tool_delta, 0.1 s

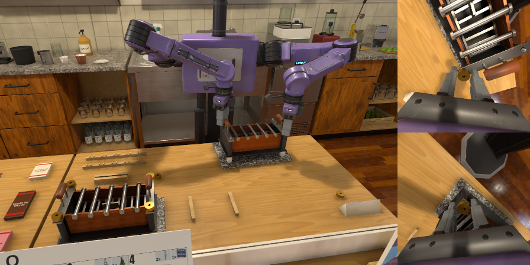R 100 496 974, 0 100 0, 49 0 87, 32. L 349 496 892, 0 100 0, 41 0 91, 32. Base. Camera 636, 0 49 87, 100 0 0

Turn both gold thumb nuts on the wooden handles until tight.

R500500500500500513488 L500500500500500513489 B500500500
